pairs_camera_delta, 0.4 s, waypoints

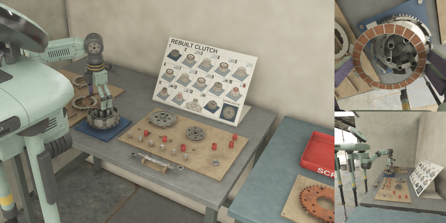R -278 -41 1471, -3 84 54, 61 44 -66, 118. Base. Camera 856, 3 -85 -53

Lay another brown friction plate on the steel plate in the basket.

position x=+17 y=+15 z=-10 rotation rx=-0.7 ry=+1.1 rz=+0.3 grip=-4
